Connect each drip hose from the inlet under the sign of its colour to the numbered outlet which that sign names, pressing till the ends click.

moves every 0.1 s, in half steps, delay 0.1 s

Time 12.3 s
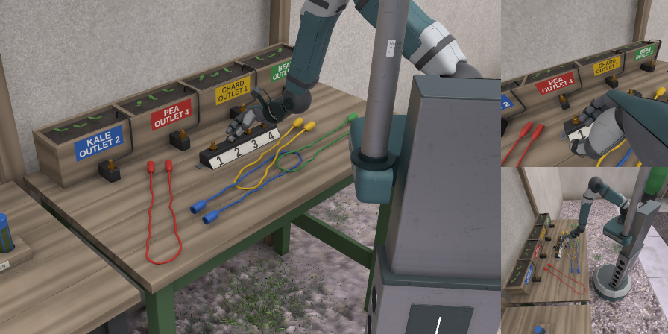C532 R490699621427567484494518598036t514521624i521573625m504572625e554577584

hold
hold
hold
hold
hold
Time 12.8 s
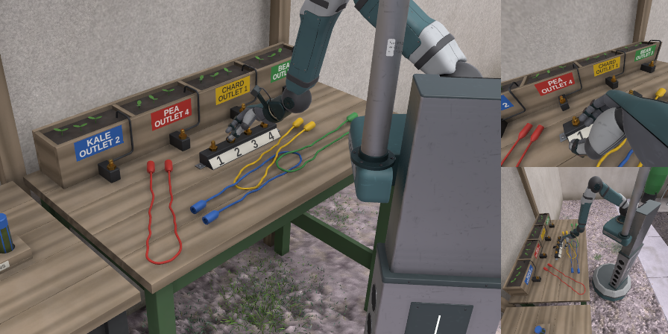C532 R490699621427567484494518598036t514521624i521573625m504572625e554577584

hold
R511498515508496493500
R524494532515492487500
R536492549523486480500
R546492559528482473500
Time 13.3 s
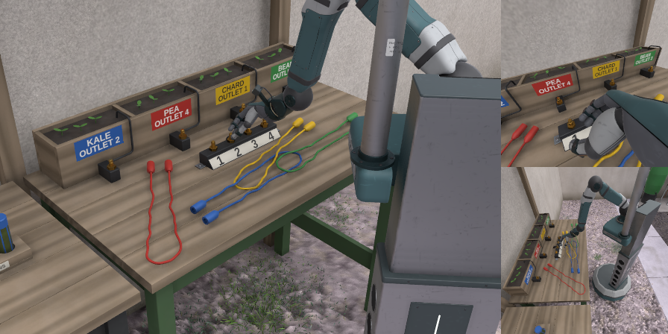C532 R492699624431571485492513599036t514521624i521573625m504572625e556576586

R553494569532480468500
R555498575532478466500
R559504578530476464500
R559508576531476462500
R559510576529474461500
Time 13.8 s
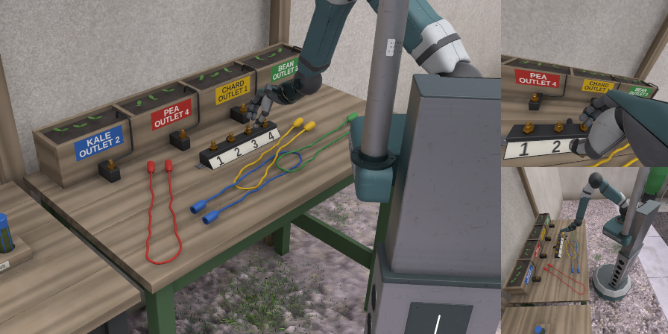C532 R507699643457590497473490596036t514521624i521573625m504572625e564575592

R557512576527474461500
R557516576527474461500
R558518574525472460500
R560520574523472460500
R560524574523472460500
